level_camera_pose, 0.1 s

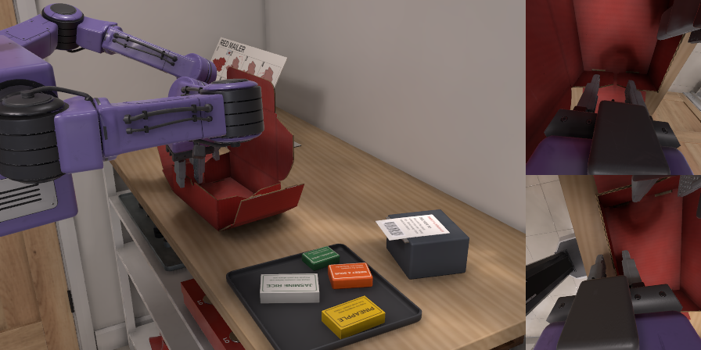R -185 522 1239, -12 96 24, 88 0 47, 32. L -162 516 1357, 1 100 1, -92 2 -39, 48. Base. Camera 596, -1 39 92, 100 3 0
R454631560488596524588500547032 L460629589501600501408502461048 B500500500

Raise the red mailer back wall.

R459616554492597523593499535037 L460632590500600500408500461049
